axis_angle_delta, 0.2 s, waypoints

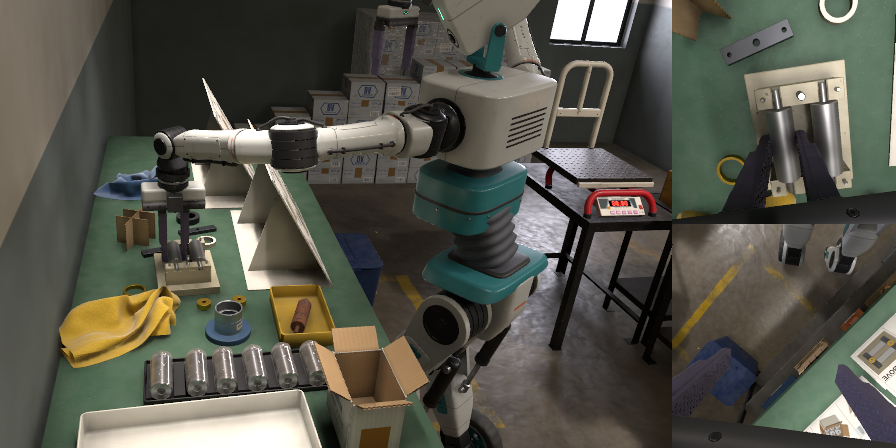R 420 -133 397, 0 0 -100, 0 100 0, 128. L 408 601 61, 0 0 -100, -51 -86 0, 29. Base. Camera -660 1343 769, 58 -70 -43, -74 -67 9

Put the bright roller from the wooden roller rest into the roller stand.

right position: 0.0 0.0 0.0
left position: 0.0 0.0 -0.2; gripper: 4.1
base: 0.0 0.0 0.0
